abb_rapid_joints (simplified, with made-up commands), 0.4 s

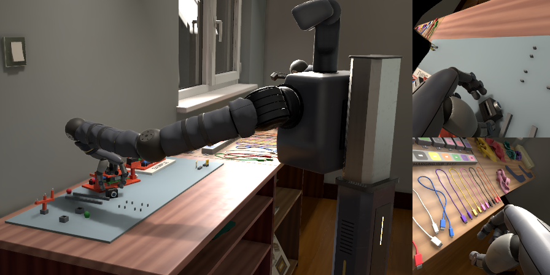R joints 64 66 -45 93 47 -92 49, 572 -499 211, -4 -8 -100, 81 -59 1, 13, tips 15 27 124, 15 66 126, 7 44 74, -10 40 66, -22 39 60. L joints 60 41 -34 41 84 -107 -106, 567 411 48, 0 0 -100, 19 98 0, 44, tips 15 -17 124, 24 -76 125, 6 -76 125, -10 -40 66, -21 -39 59. Torso joints 609. Base. Camera -817 1217 551, 73 -65 -21, -66 -75 2
T_ROB_R: MoveAbsJ [64.0,65.9,-45.1,93.1,46.6,-91.7,48.6], v10, fine, tool0;
T_ROB_R: g_MoveTo 12.5;
T_ROB_R: Set_thumb [14.8,27.4,124.5];
T_ROB_R: Set_index [15.1,66.2,125.8];
T_ROB_R: Set_middle [6.6,43.6,73.9];
T_ROB_R: Set_ring [-10.1,40.3,65.8];
T_ROB_R: Set_little [-21.5,38.7,59.8];
T_ROB_L: MoveAbsJ [60.0,40.6,-33.9,41.3,84.4,-106.8,-106.2], v10, fine, tool0;
T_ROB_L: g_MoveTo 44.2;
T_ROB_L: Set_thumb [14.5,-16.9,124.2];
T_ROB_L: Set_index [23.7,-76.2,124.9];
T_ROB_L: Set_middle [6.5,-75.8,125.2];
T_ROB_L: Set_ring [-10.0,-40.3,65.9];
T_ROB_L: Set_little [-21.0,-39.3,59.4];
Set_torso [608.7];
Set_base [0.0,0.0,0.0];

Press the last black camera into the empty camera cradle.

T_ROB_R: g_MoveTo 12.0;
T_ROB_R: Set_thumb [14.7,27.2,124.4];
T_ROB_R: Set_index [15.1,66.4,125.8];
T_ROB_R: Set_middle [6.5,43.5,73.8];
T_ROB_R: Set_ring [-10.2,40.3,65.8];
T_ROB_R: Set_little [-21.3,38.6,59.8];
T_ROB_L: MoveAbsJ [59.1,40.1,-33.9,40.0,84.0,-105.4,-107.3], v40, fine, tool0;
T_ROB_L: g_MoveTo 43.7;
T_ROB_L: Set_thumb [14.4,-16.4,124.2];
T_ROB_L: Set_index [23.7,-76.4,124.9];
T_ROB_L: Set_middle [6.4,-75.2,125.2];
T_ROB_L: Set_ring [-10.0,-40.4,65.4];
T_ROB_L: Set_little [-21.4,-39.3,58.8];
